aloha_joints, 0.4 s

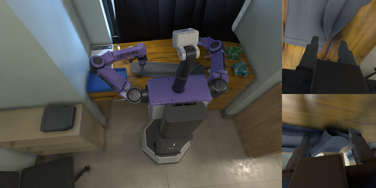R joints 99 19 48 62 -21 -120 41, 517 -246 30, -49 -31 -82, 53 -85 0, 74. L joints 120 52 57 121 -59 -85 9, 445 188 111, 9 1 -100, -98 -19 -9, 40. Torso joints 657. Base. Camera -386 203 1179, 47 1 -88, -7 -100 -4
[2.090, 0.904, 0.999, 2.108, -1.023, -1.488, 0.160, 0.42, 1.731, 0.339, 0.846, 1.087, -0.363, -2.086, 0.716, 0.79, 0.657, 0.000, 0.000, 0.000]

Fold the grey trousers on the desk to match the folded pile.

[2.089, 0.902, 1.000, 2.106, -1.022, -1.488, 0.159, 0.42, 1.724, 0.337, 0.843, 1.078, -0.363, -2.081, 0.714, 0.79, 0.657, 0.000, 0.000, 0.001]
